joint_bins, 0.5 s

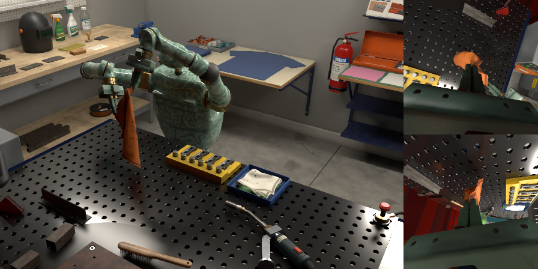R joints 126 39 -81 106 -101 75 -31, 561 -45 227, 38 57 -73, -93 23 -30, 2. L joints 152 18 -89 66 146 -122 103, 590 103 392, 49 -6 -87, 14 -98 15, 3. Torso joints 174. Base. Camera 1786 1235 1026, -74 -49 -47, -56 83 1

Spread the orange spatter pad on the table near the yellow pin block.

149 124 117 110 128 157 95 0 124 143 128 138 125 159 164 0 128 128 128 128
